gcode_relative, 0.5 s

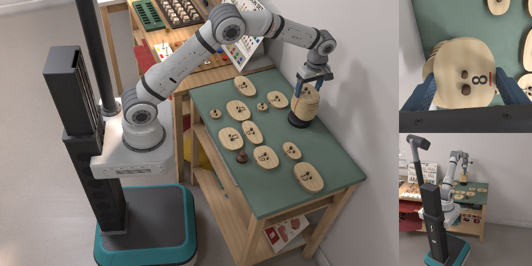R 695 103 206, 0 0 -100, -96 -28 0, 77. Base. Camera 183 -897 1156, 6 65 -76, 100 -8 1

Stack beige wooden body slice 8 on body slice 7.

G91 G1 X23.1 Y34.6 Z-10.9 A0.0 B0.0 C0.0 S66.1
